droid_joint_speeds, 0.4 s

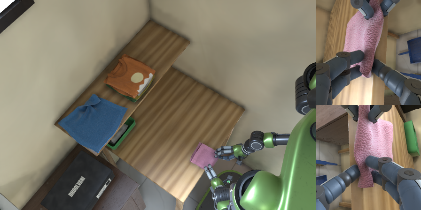R joints -26 -40 103 24 -41 -14, 276 -68 821, 73 54 -42, 50 0 87, 7, tips 0 -18 145, 12 5 148, -12 8 148. L joints -50 -37 102 7 -38 20, 275 24 820, 74 -53 -42, -50 0 -87, 6, tips 0 10 147, 12 -14 148, -12 -13 148. Torso joints 735. Base. Camera 183 499 2493, 28 -34 -90, -81 -58 -4

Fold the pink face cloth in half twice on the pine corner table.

[0.00, -0.01, 0.03, -0.01, -0.02, 0.01, 0.62, 0.000, -0.068, 0.013, 0.000, 0.102, 0.010, 0.000, 0.090, 0.010, 0.04, -0.01, 0.05, 0.02, -0.05, -0.04, 0.62, 0.000, 0.096, 0.012, 0.000, -0.074, 0.008, 0.000, -0.077, 0.008, 0.000, 0.000, 0.000, 0.000]
